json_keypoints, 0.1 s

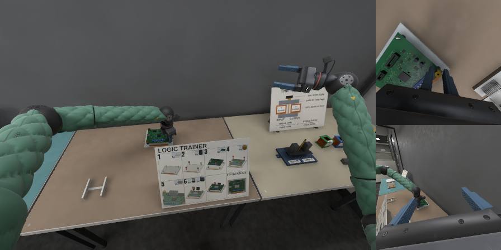R 793 -370 477, 46 89 -7, 87 -43 23, 110. L 801 145 39, 0 -1 -100, -78 -62 0, 22. Base. Camera 148 1 765, 74 3 -68, 4 -100 0
{"right": {"points": [737.8, -476.0, 485.1, 736.4, -341.6, 461.6, 849.6, -398.0, 491.9]}, "left": {"points": [800.5, 146.0, 159.3, 784.2, 132.4, 39.4, 816.9, 158.2, 39.3]}, "base": [0.0, 0.0, 0.000]}

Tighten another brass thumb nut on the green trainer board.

{"right": {"points": [737.9, -476.1, 485.0, 736.6, -341.7, 461.4, 849.7, -398.1, 491.8]}, "left": {"points": [801.3, 145.9, 158.9, 793.5, 126.2, 39.0, 809.5, 164.7, 38.8]}}
